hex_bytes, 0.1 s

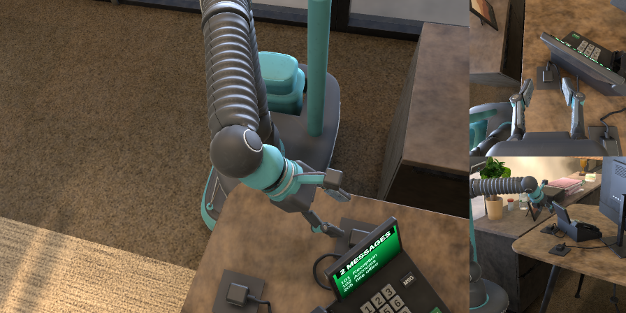R 72 769 263, 66 73 -19, -28 0 -96, 54. Camera 910, -12 89 44, 99 14 0

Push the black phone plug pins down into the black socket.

done
